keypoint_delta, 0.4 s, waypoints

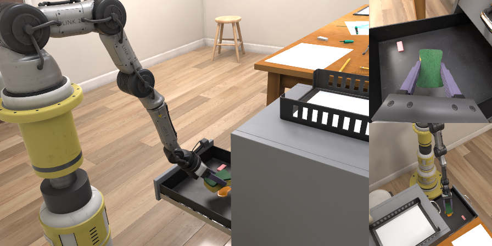R 74 734 959, 62 72 31, 45 0 -89, 47. Camera 1123, -3 46 89, 100 7 0

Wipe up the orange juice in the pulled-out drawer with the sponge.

R514530509503500495498500502
